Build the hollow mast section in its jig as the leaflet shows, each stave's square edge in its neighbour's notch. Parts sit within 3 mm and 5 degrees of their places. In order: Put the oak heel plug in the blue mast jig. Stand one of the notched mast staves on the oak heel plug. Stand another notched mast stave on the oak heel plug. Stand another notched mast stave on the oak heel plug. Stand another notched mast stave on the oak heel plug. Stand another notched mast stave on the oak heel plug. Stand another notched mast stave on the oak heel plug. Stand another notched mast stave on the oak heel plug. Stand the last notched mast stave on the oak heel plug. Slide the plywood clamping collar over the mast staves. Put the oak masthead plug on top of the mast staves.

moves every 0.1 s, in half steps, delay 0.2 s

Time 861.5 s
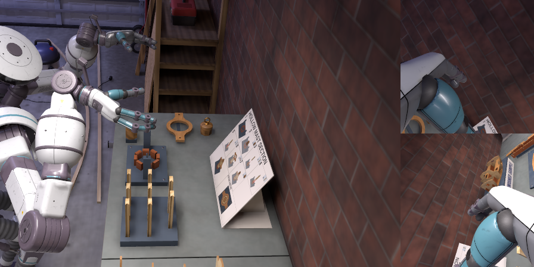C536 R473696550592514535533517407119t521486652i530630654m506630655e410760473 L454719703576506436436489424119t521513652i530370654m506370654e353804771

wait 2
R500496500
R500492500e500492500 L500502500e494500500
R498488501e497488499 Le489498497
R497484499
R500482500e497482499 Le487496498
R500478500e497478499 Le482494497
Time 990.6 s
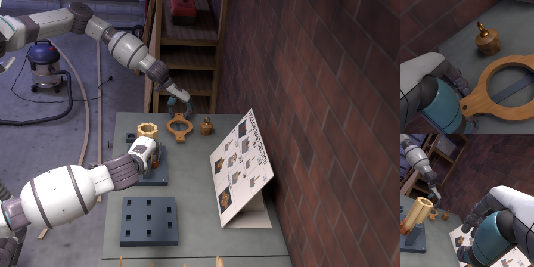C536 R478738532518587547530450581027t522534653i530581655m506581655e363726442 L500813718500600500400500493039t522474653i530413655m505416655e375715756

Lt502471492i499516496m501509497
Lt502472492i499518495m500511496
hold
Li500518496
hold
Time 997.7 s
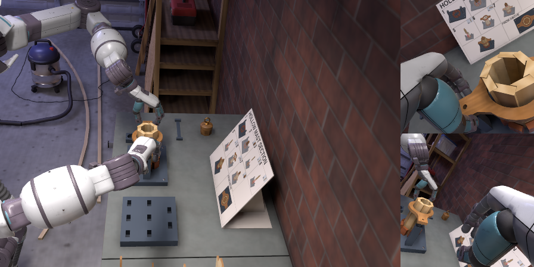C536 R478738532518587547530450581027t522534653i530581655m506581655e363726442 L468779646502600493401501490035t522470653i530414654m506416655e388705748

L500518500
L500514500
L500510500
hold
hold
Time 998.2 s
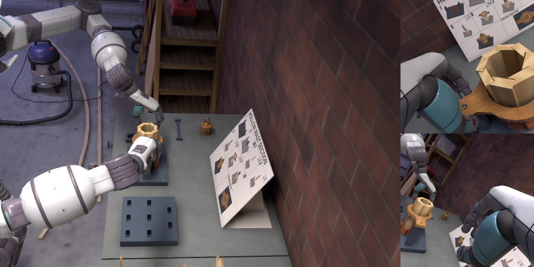C536 R478738532518587547530450581027t522534653i530581655m506581655e363726442 L468784646502600493401501490035t522470653i530414654m506416655e388707748

Lt502479495i500514496m500507498
L500500500t501493499i500505499m500503499
Lt500501500i500499500m500499500
L498498501
Li500499500m500499500
L500496500t500501500m500499500
L500484500t500502500i500497500m500497500
L502468499t500506500i500493500m500491500
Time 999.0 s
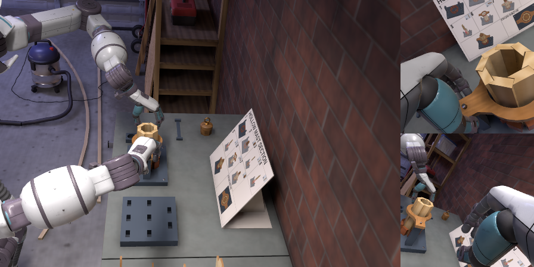C536 R478738532518587547530450581027t522534653i530581655m506581655e363726442 L468784646502600493401501490039t522473653i530412655m506414655e388707748

L508450504t500510500i500490500m500489500
L516442510t500511500i500489500m500488500e495468504
L541458529503500501500t500511500i500489500m500489500
L565482546t500508500m500492499
L586500558503500501500
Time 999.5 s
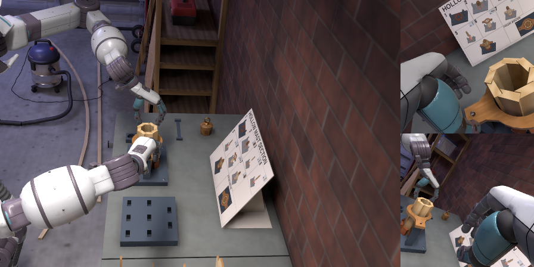C536 R478738532518587547530450581027t522534653i530581655m506581655e363726442 L469774647502600493401502490059t521482653i530402655m506403655e387703749

L596500563m500498500e507494496
L597500567502500499500
L597498567502500499500
L597496565502500499500
L597500565504500499500e525496479
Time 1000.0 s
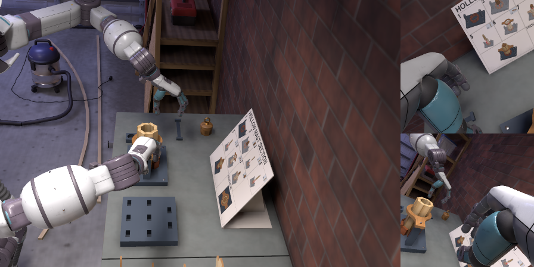C536 R478738532518587547530450581027t522534653i530581655m506581655e363726442 L491772662500600496400500490074t521490653i530395655m506394655e388701748

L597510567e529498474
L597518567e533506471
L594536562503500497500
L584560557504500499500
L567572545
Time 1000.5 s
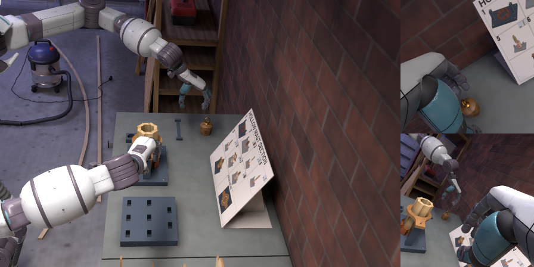C536 R478738532518587547530450581027t522534653i530581655m506581655e363726442 L518773680500600497400499491075t521490653i530395655m506394655e396701741

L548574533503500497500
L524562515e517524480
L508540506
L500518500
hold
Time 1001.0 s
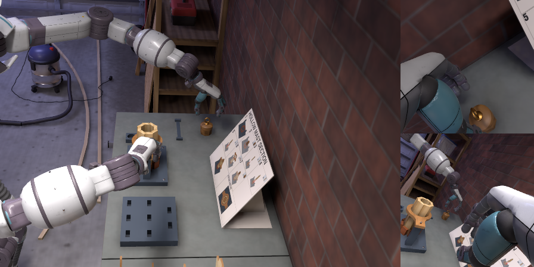C536 R478738532518587547530450581027t522534653i530581655m506581655e363726442 L533790691499600499400499491075t521490653i530395655m506394655e404710733

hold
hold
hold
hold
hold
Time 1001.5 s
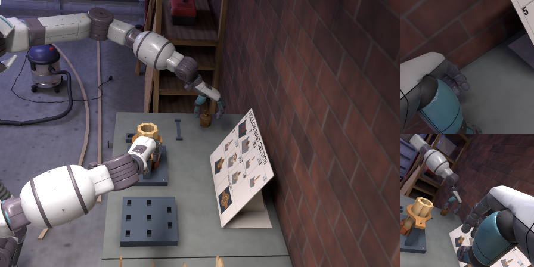C536 R478738532518587547530450581027t522534653i530581655m506581655e363726442 L533792691500600500400500491075t521490653i530395655m506394655e404710732

L498500513
L498500532
L498500558
L499500574
L498500585e480498521
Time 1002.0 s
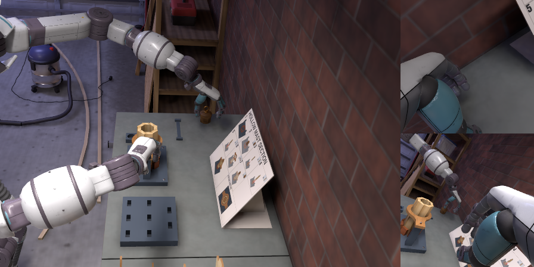C536 R478738532518587547530450581027t522534653i530581655m506581655e363726442 L533792695500600500400500491075t521490653i530395655m506394655e403711734

L497502583e481496521
L498500564
L499502542
L502496518
hold
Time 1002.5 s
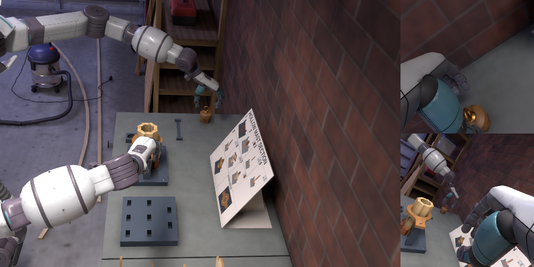C536 R477738532518587547530450581027t522534653i530581655m506581655e363726442 L532793715500600500400500491075t521490653i530395655m506395655e398711739

hold
L500500500
L500502500
L500514500
L500530500
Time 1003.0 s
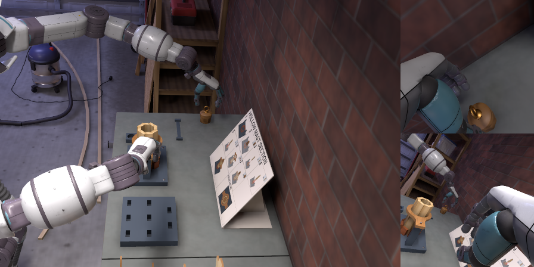C536 R478738532518587547530450581027t522534653i530581655m506581655e363726442 L532792717500600500400500491075t521490653i530395655m506394655e398711739

L500550500
L501558497
L501548497
L500530500
L499514503e503500497
